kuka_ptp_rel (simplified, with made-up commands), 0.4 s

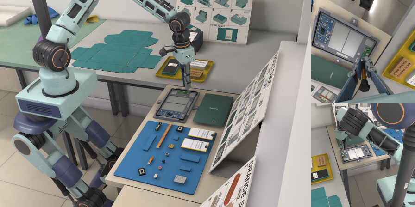R joints -72 50 -60 101 53 57 129, 475 267 843, 6 4 -100, -68 74 -1, 11. Torso joints 283. Base. Camera 889 -959 1642, -35 75 -57, 93 37 -8

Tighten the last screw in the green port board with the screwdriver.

PTP_REL {A1 4.87, A2 -4.24, A3 6.17, A4 -1.03, A5 -4.93, A6 -1.00, A7 -26.59}
GRIP(6.1)
